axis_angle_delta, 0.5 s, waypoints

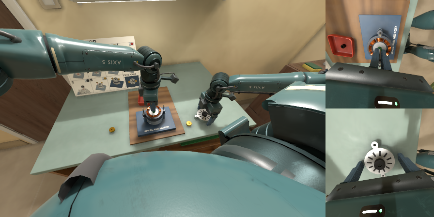R 290 -399 17, 0 -1 -100, -96 29 -1, 98. L 386 -155 122, 0 0 -100, -87 49 0, 7. Base. Head -29 50. Camera 96 -38 481, 56 -32 -76, -49 -87 0

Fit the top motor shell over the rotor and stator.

right position: 0.0 0.0 -0.1; rotation: 0.09 -0.98 0.18 0.2; gripper: 5.9
left position: 0.0 0.0 -0.1; gripper: 0.0
head: 0.0 -0.1
